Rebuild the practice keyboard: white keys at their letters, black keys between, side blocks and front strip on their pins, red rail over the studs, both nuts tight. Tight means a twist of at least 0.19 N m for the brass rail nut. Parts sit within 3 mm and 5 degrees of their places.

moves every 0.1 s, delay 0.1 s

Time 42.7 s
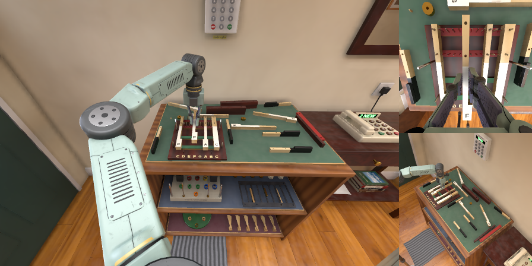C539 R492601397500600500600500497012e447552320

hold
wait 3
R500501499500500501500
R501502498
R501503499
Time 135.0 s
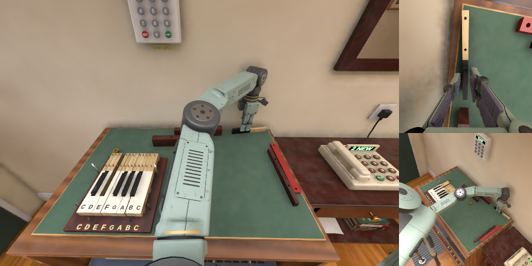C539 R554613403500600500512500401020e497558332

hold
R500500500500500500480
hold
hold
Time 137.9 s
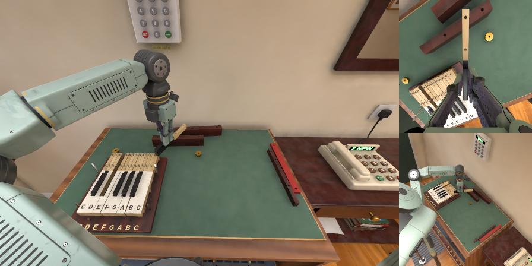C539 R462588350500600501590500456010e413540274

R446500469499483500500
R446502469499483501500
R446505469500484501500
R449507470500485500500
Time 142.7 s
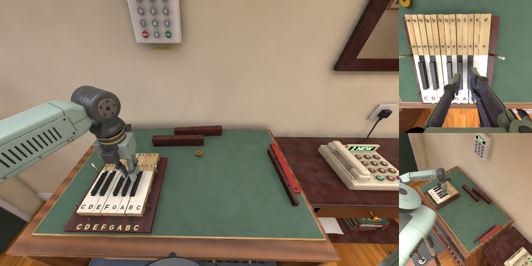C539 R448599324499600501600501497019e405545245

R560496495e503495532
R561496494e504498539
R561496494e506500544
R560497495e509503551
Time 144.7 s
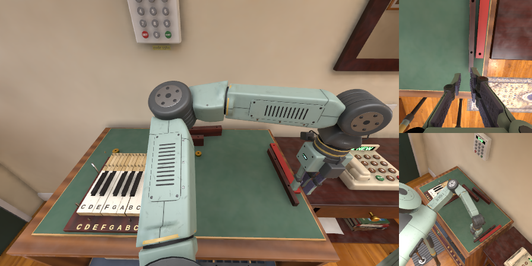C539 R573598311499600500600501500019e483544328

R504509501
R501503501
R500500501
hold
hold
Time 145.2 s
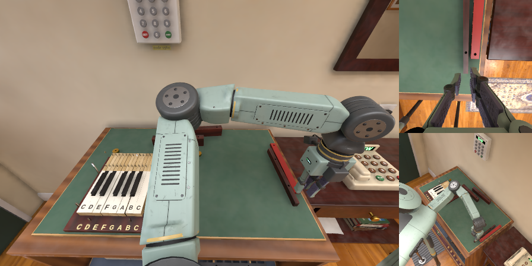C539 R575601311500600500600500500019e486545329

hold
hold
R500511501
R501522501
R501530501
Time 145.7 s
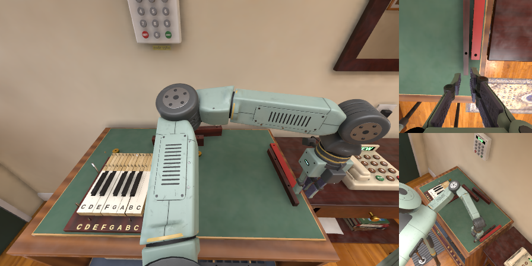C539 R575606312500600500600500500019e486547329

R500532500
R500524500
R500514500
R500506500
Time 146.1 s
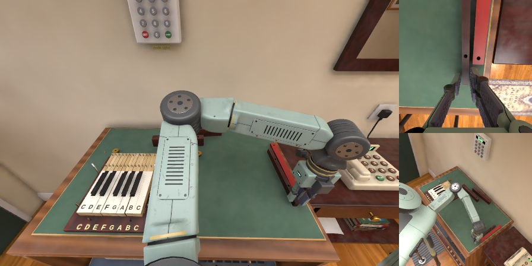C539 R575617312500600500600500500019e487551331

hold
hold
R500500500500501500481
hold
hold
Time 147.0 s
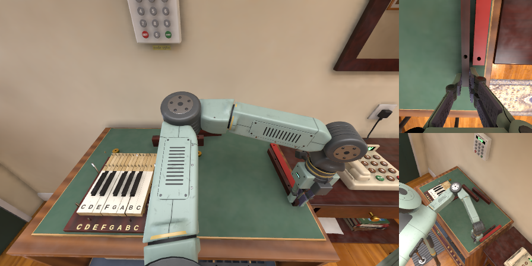C539 R575617312500600500600500499013e487551331

hold
R500490500
R498481500
R485479503500505500500
R470483506500511500500
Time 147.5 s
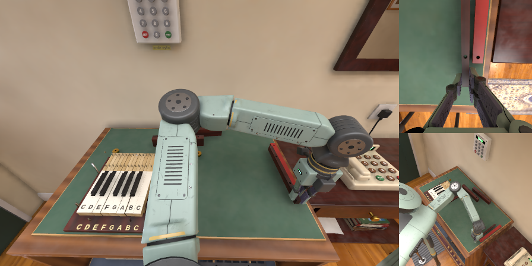C539 R572611312500600500600500496013e484549330

R454486508499515500500e452504494
R442488509500518500500e441510490
R438491509500519500500e438512485
R438493509500519501500e439515481
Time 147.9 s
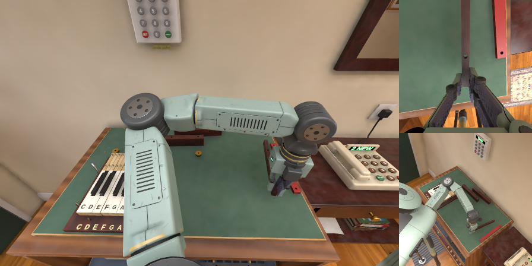C539 R550606316502600500596499471013e459552326

R437494508500518501500e441518476
R436495507500517501500e442516469
R436496505500515501500e443503458
R436496504500515502500e444494449
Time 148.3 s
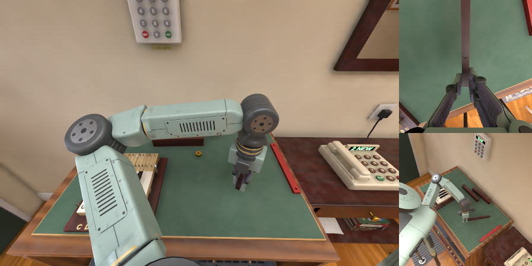C539 R522603319501600500585499448013e432558312

R437496502500515501500e451496445
R437497501499514501500e455496440
R435497499499514501500e459498435
R435497497500514501500e465496430
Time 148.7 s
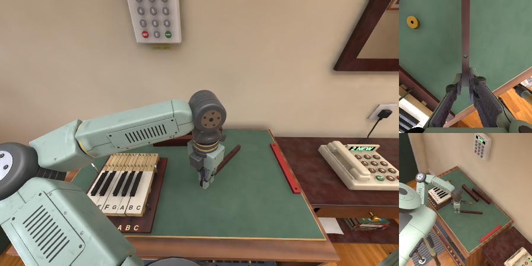C539 R498602320501600500574499433013e416557293

R436497494500514501500e473494428
R437497492500514501500e480496429
R437498490500514500500e488496430
R438498488500514500500e494497433
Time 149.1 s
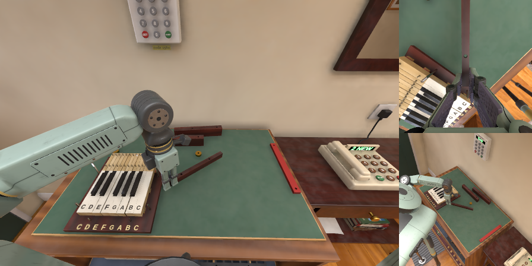C539 R467601317501600500555499417013e403556255

R438498485500514501500e500496436
R439498484500515501500e504498444
R439499483500516501500e507498447
R438499481500517500500e510497451
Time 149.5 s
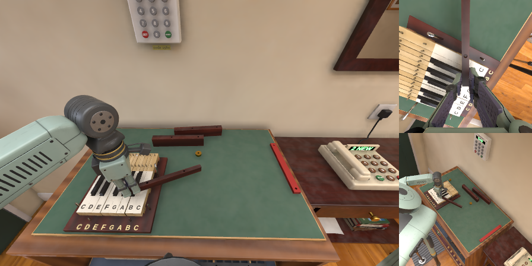C539 R440600310501600500535499406013e403555229

R438500480500518501500e511499457
R441501480500518501500e511500464
R445503480500518501500e511499470
R451504482500516501500e507505479
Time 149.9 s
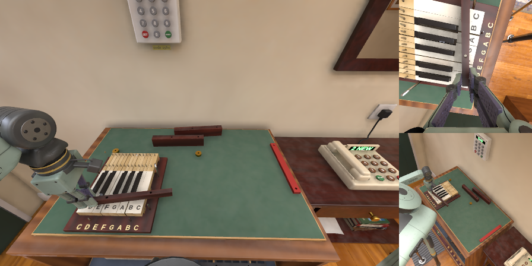C539 R415600301501600500509500400013e408555213

R466508488500511501500e502510488
R484510495500506500500
R494508499
R498505500500501501500
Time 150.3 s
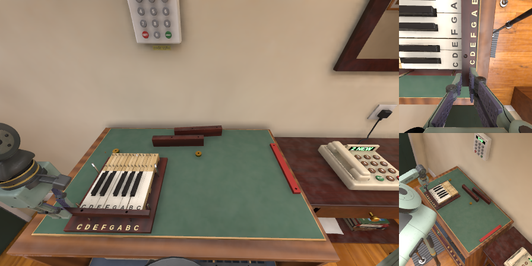C539 R405604298501600500498500400013e409559209

hold
hold
hold
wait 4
R500501500500500499500
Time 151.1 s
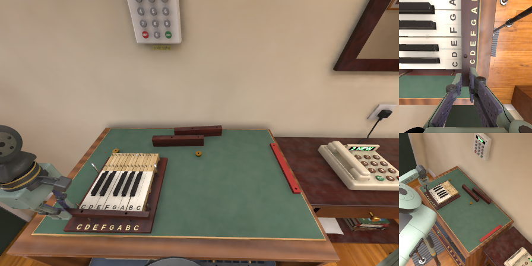C539 R405604298500600500497500400013e409559209

R499502500
R499504500
R500505500
R501507500
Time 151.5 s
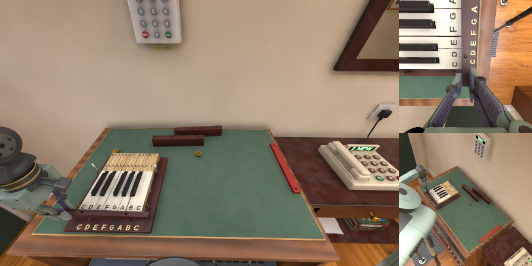C539 R405606298501600500497500400013e408560209

R500508500
R500509500
R500509500
R500510500
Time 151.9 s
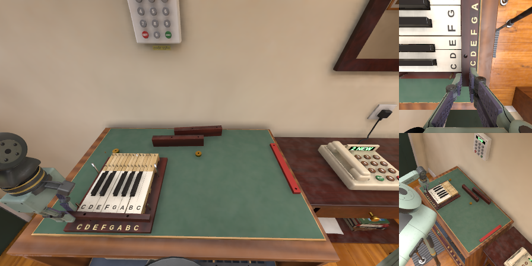C539 R405609298501600500497500400013e408562209

R500510500
R500508500
R500505500
R500504500
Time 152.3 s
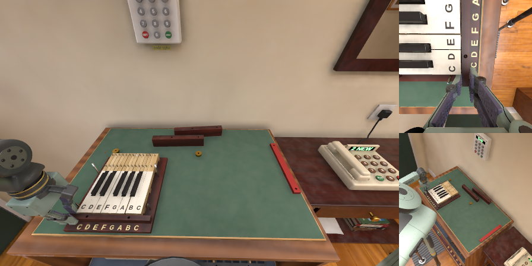C539 R405613298502600500497500400013e408564209

R500503500
R500502500
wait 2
R500497500
R500494500
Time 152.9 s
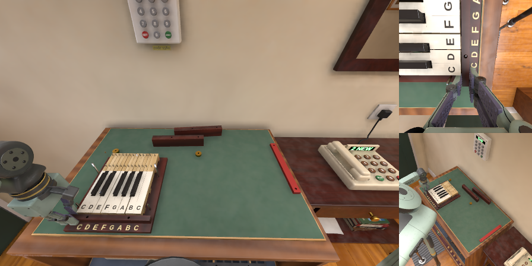C539 R405614298501600500497500400013e408564209

R500491500
R500490500
R500491500
R500492500
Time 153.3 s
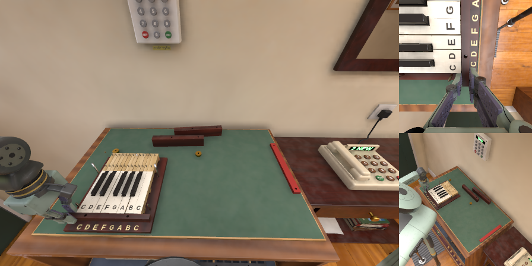C539 R405610298501600500497500400013e408562209

R500492500
R500491501
R499491501
R500492500
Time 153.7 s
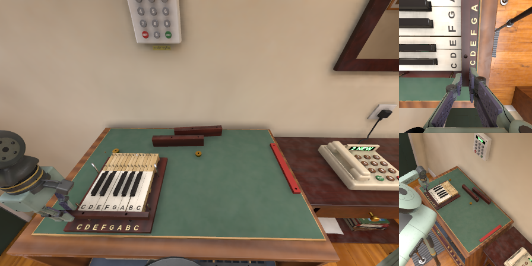C539 R405607298501600500497500400013e408561209

R500495499
hold
R500500500
hold
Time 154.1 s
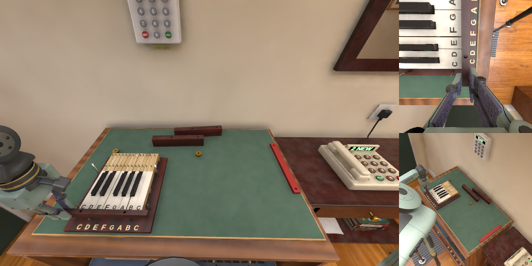C539 R405604298501600500497500400013e409560209

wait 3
R500501500500500502500
R501502501499500503500
R501503500499500502500
R500505500
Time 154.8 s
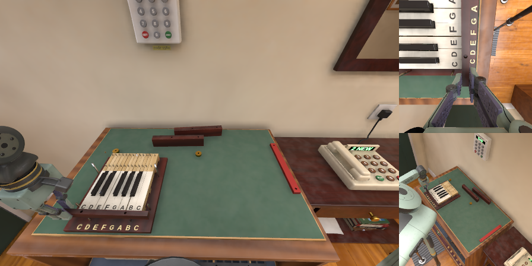C539 R405605298498600499497499400013e408559210

R500507500
R500508500
R500509500
R500509500
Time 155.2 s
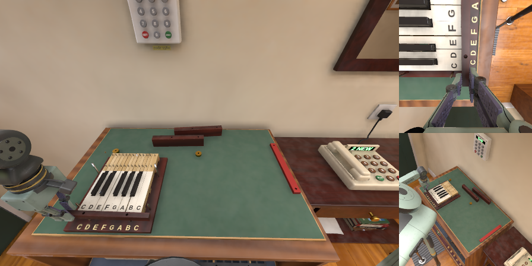C539 R405608298498600499497499400013e408561209

R500509500
R500510500
R500508500
R500505500
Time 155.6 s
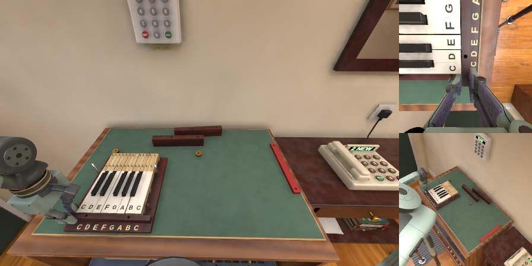C539 R405612298498600499497499400013e408563209

R500504500
R500504500
hold
hold
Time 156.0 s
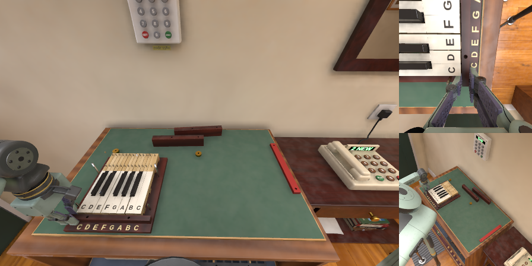C539 R405614298499600499497499400013e408564209

R500502501500500501500
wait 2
R500498500
R500494500
R500491500
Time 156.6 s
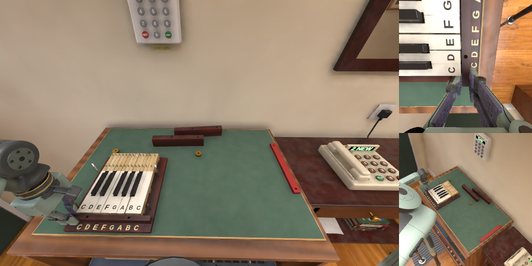C539 R405613298497600499497499400013e408563209

R500491500
R500491501
R500491501
R500491500
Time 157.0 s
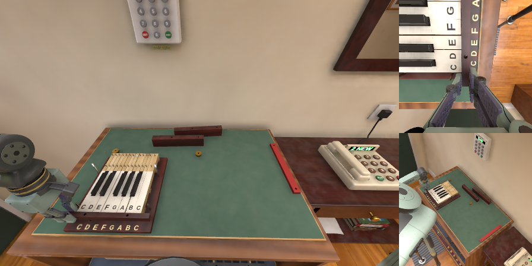C539 R405609298497600499497499400013e408561209

R500491499
R500491500
R500492500
hold
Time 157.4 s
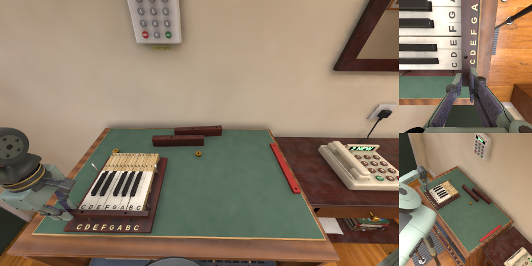C539 R405605298497600499497499400013e409559209

hold
R500500500
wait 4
R500501500500499501500
R500502499500499503500
R500503499
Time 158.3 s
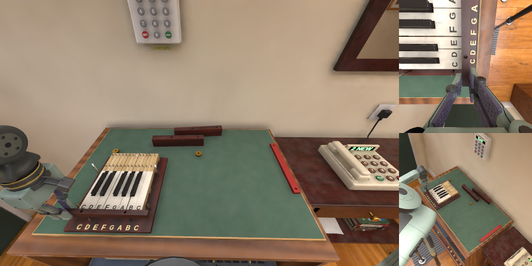C539 R405605298496600499498499400013e409559209

R500505499
R500507500
R500508500
R500508500
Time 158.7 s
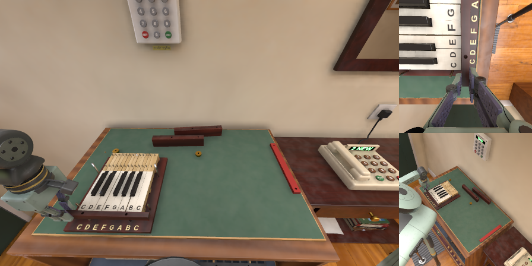C539 R405608298495600499498499400013e409560209

R500509500
R500510500
R500510500
R500508500
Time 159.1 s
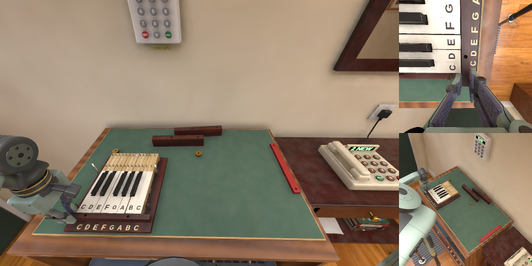C539 R405611298495600499498499400013e408561209

R500505500
R500504500501500501500
R500503500
R500502500
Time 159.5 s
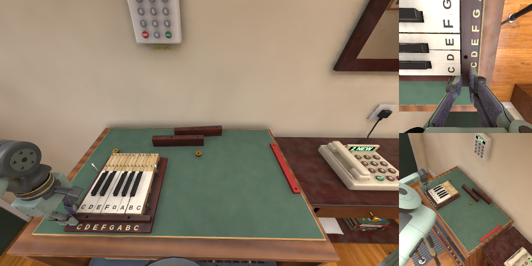C539 R405614298495600500498500400013e408563208

hold
hold
R500502500500500502500
R500502500500500503500
R500502500500500503500
